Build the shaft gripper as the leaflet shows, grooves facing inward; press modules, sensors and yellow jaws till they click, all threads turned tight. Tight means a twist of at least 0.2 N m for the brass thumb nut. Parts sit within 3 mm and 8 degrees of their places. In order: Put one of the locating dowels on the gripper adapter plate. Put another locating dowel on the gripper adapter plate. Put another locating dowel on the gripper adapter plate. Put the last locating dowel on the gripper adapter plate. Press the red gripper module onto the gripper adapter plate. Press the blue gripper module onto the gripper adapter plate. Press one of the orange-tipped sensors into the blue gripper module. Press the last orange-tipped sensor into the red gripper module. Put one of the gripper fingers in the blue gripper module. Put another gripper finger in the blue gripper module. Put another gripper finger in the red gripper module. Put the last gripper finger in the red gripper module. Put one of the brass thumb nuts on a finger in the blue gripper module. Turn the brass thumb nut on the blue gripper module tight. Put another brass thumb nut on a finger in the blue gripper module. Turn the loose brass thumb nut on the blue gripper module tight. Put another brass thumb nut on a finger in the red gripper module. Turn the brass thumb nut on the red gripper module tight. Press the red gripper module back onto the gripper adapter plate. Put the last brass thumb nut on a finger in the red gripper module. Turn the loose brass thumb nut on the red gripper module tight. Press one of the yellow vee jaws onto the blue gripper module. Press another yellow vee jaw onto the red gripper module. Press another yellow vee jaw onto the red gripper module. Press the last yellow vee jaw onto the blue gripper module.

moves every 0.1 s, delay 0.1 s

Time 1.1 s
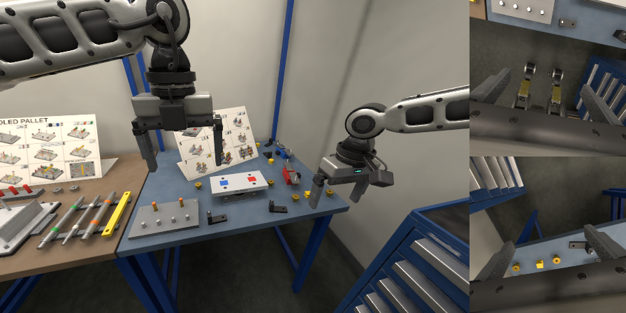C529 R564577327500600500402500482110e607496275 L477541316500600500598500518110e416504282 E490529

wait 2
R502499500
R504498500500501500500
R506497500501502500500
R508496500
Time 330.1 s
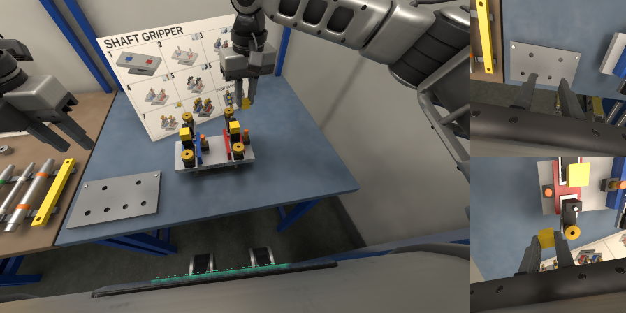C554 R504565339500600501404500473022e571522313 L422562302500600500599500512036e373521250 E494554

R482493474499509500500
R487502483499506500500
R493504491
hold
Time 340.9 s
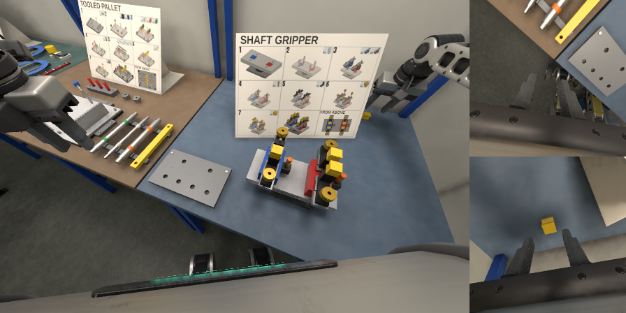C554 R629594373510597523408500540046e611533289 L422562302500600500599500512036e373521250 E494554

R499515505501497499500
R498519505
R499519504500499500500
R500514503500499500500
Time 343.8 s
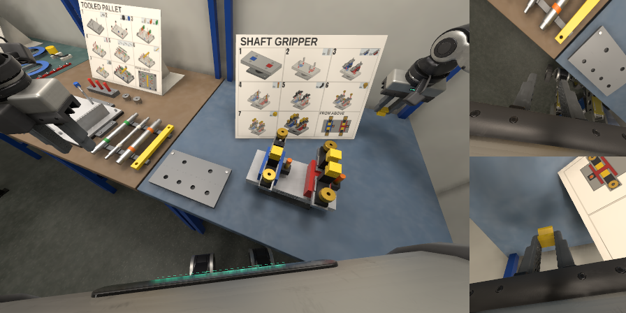C554 R616581355513596526408502539022e624528269 L422563302500600500599500512036e373521250 E494554

R454480476499499501500
R453482477
R453483477
R452483478499499501500e496494507
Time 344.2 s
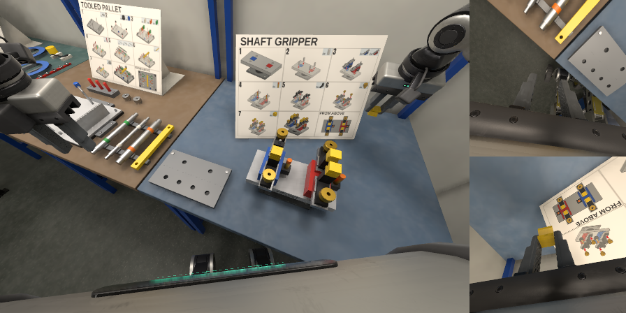C554 R596573344512596526407502538022e624527267 L422563302500600500599500512036e373521250 E494554

R451484478e494493512
R451485479499499502500e492492516
R451486479e491494519
R451486478
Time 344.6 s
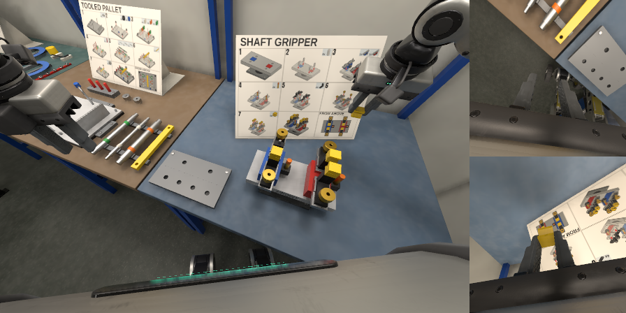C554 R576566335511596525407501537022e622523274 L422563302500600500599500512036e373521250 E494554

R451487478
R451488478499499501500
R450489478
R450492478499500501500
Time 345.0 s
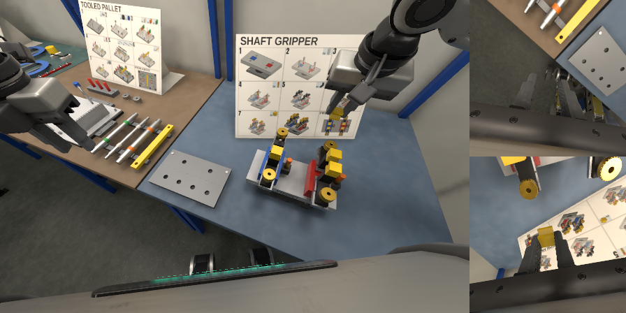C554 R557561326510596525407500536022e616521283 L422563302500600500599500512036e373521250 E494554

R451497478
R455505479e466492531
R460512482
R469514486500501501500
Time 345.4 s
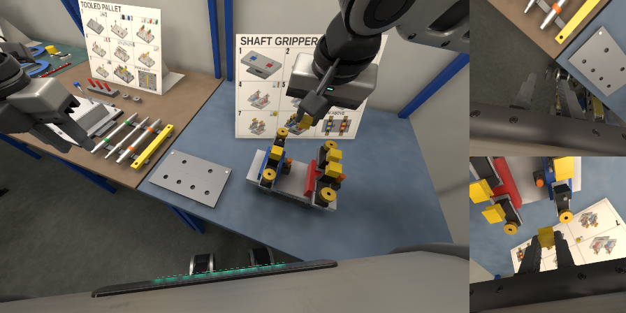C554 R537560317510596524407500536022e602517297 L422563302500600500599500512036e373521250 E494554

R478513490
R488507495
R496502498500500500500
hold
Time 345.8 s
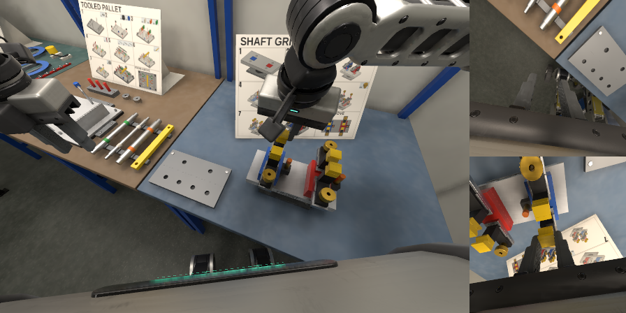C554 R526565312510597524407500537022e593518304 L422563302500600500599500512036e373521250 E494554

R500500500
hold
R500501501
R500502502501501500500
R500504502
R500505501
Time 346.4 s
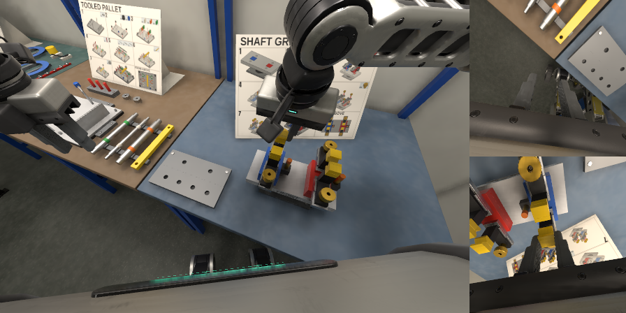C554 R526565313510596525408500538022e593518304 L422563302500600500599500512036e373521250 E494554

R500506500
R500506500
R500506500
R500507500
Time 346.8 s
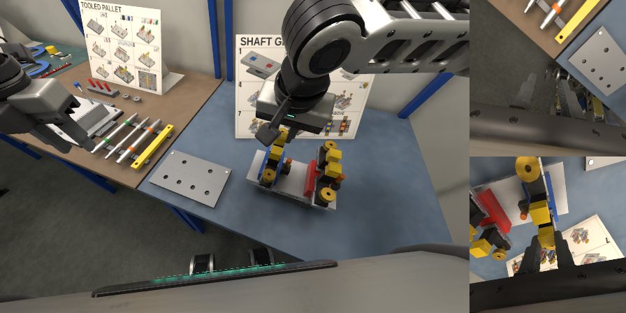C554 R526568313510596525408500538022e593519305 L422563302500600500599500512036e373521250 E494554

R500506500
R500505500
R500508500
R500510500
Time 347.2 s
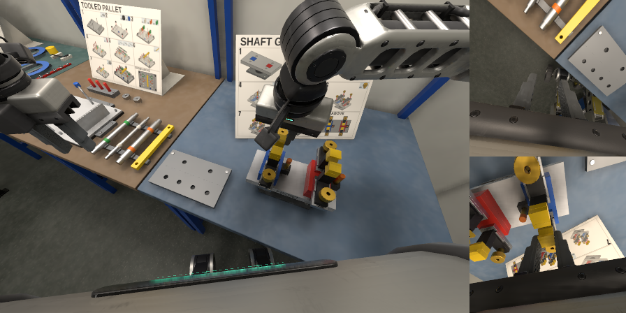C554 R526569313510596526408499538022e593520305 L422563302500600500599500512036e373521250 E494554

R499512500
R500500501500500500500
R500500500499500500500
hold
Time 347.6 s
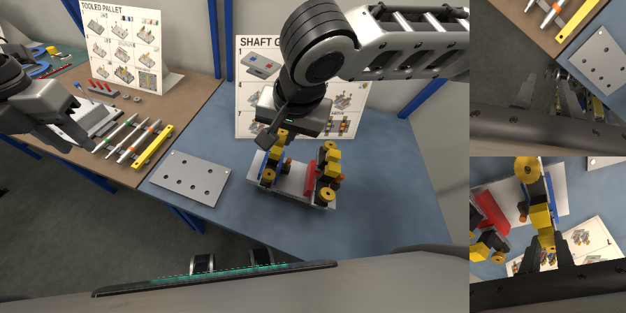C554 R526569313510596525408500538022e593521304 L422563302500600500599500512036e373521250 E494554

hold
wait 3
R499499499
R499498499
hold
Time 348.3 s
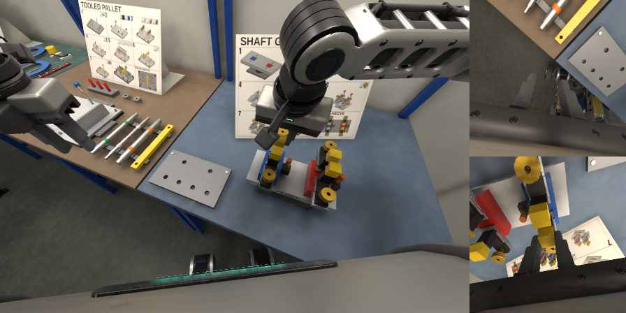C554 R526569313510596525408500538022e593521305 L422563302500600500599500512036e373521250 E494554

hold
R500500500500500500500
hold
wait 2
R500499499500500500512
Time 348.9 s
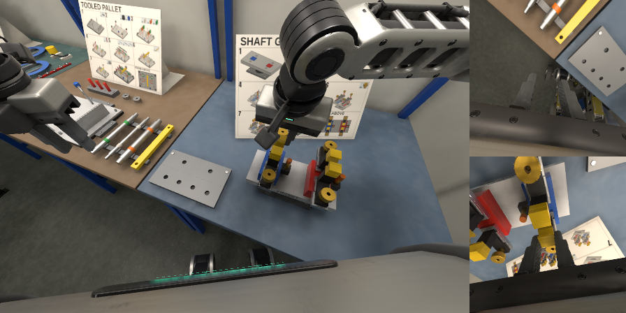C554 R527569313510596524408500538022e593521305 L422563302500600500599500512036e373521250 E494554

R499498499
R499498500501500500500
hold
hold
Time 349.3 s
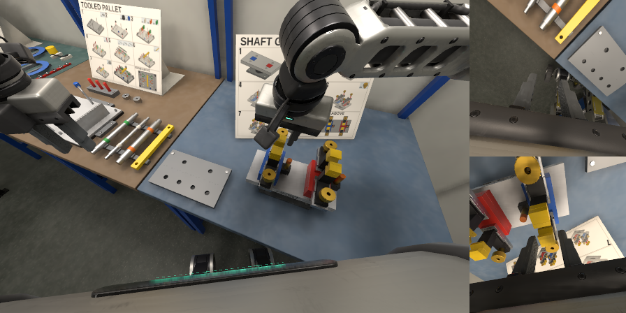C554 R526569313510596525408500538034e592520305 L422563302500600500599500512036e373521250 E494554

hold
R500490498 L500500500500500500534
R501480497e502483497
R510477498499505502500e512478489
R521480500497511505500e525487481
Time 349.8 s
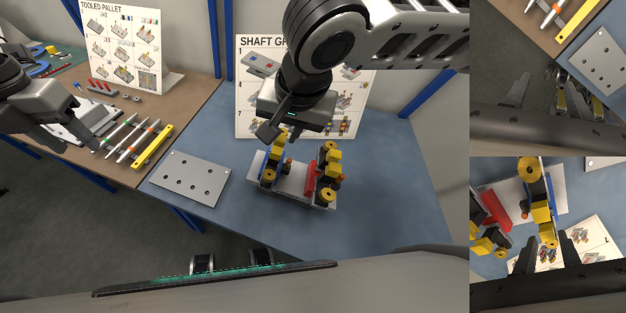C554 R526564312510596525408500538034e592517304 L422563302500600500599500512068e373521250 E494554

R534486503494518507500e536499473
R544492504493522507537
R548496505492524507500
R548500505492524507500
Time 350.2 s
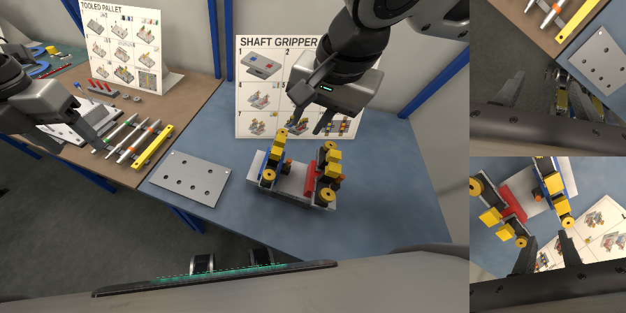C554 R540558313506598516420496559048e607515293 L422563302500600500599500512070e373521250 E494554

R544504505492523505500
R539507505493520504500
R528511503495514502500
R517513502497509501500
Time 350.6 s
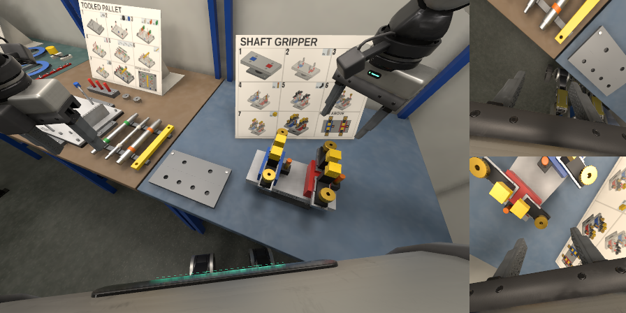C554 R560560315500600502447498584071e620521276 L422563302500600500599500512070e373521250 E494554

R507509501
hold
R500501500
hold
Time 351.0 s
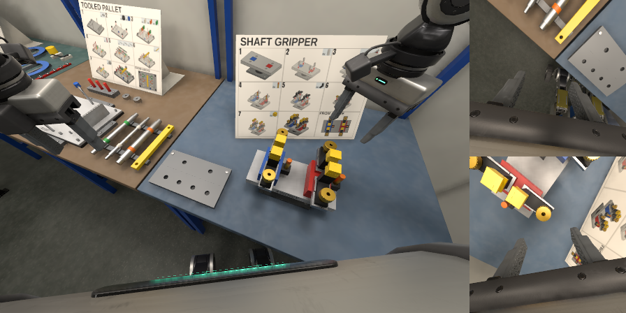C554 R563563316500600500451500587071e621522274 L422563302500600500599500512070e373521250 E494554

R500500500
hold
hold
R499499501
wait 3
R509494496
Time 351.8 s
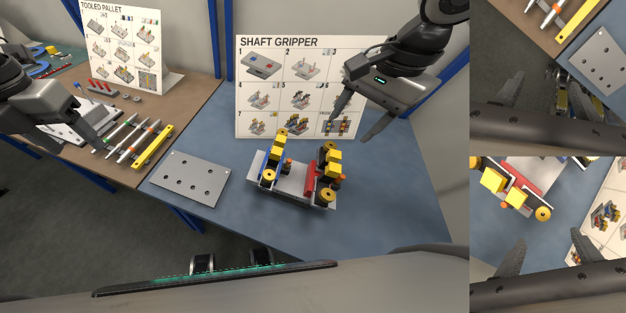C554 R563563316500600500451500587071e621522275 L422563302500600500599500512070e373521250 E494554

R519489493
R528487489
R533488487
R534490486
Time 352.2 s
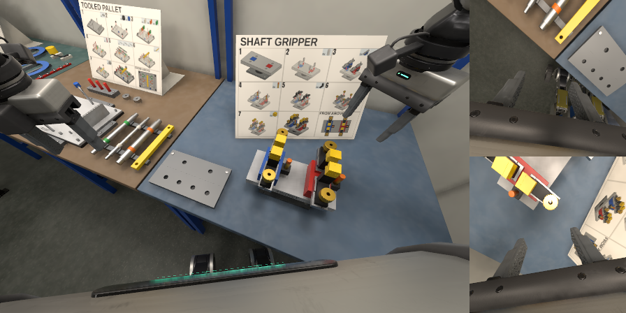C554 R572559312500600501451499587071e625523264 L422563302500600500599500512070e373521250 E494554

R532493487
R526496489
R520497493
R511498496
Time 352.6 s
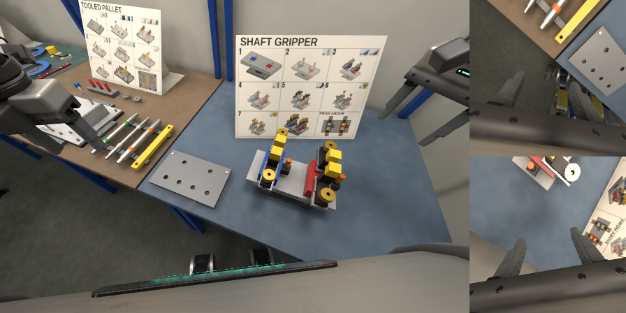C554 R585556307500600501451499587071e628525254 L422563302500600500599500512070e373521250 E494554

hold
hold
hold
hold
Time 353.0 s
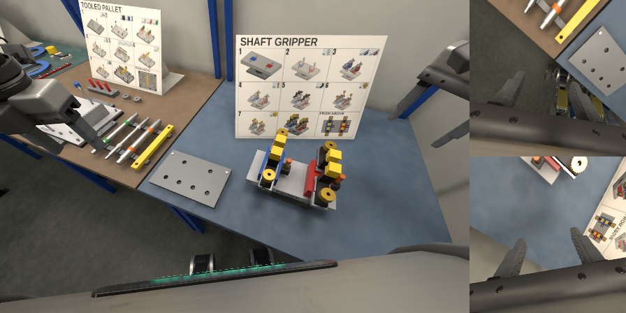C554 R586556307500600501451499587071e628525253 L422563302500600500599500512070e373521250 E494554

hold
hold
hold
hold
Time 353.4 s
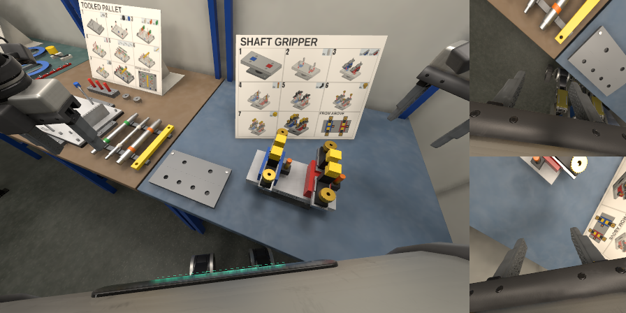C554 R586556307500600500451500587071e628525253 L422563302500600500599500512070e373521250 E494554

hold
hold
hold
hold
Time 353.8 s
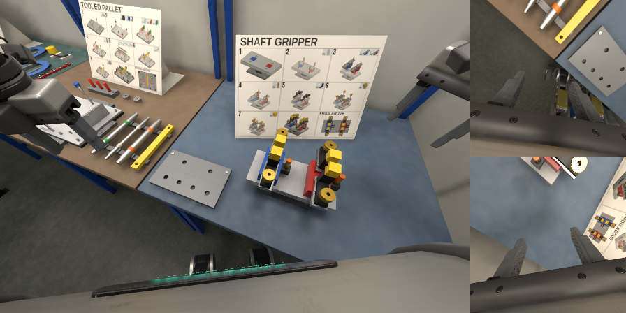C554 R586556307500600500451500587071e628525253 L422563302500600500599500512070e373521250 E494554

done
